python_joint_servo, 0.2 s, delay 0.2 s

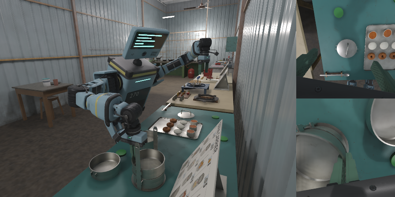R joints 121 65 -102 84 93 -82 98, 528 -471 86, 1 1 -100, -98 -19 -1, 4. L joints 147 47 -92 87 -69 112 -137, 498 307 372, 0 0 -100, 0 -100 0, 110. Torso joints 414. Base. Camera 986 -897 534, -63 72 -28, 76 65 -3
right.servo_j([2.105, 1.136, -1.786, 1.464, 1.631, -1.423, 1.702])
right.gripper.move(0.004)
left.servo_j([2.574, 0.828, -1.610, 1.512, -1.207, 1.952, -2.394])
left.gripper.move(0.110)
torso.move(0.414)
base.move(0.000, 0.000, 0.000)

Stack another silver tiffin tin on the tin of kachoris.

right.servo_j([2.103, 1.134, -1.784, 1.482, 1.627, -1.422, 1.725])
right.gripper.move(0.019)
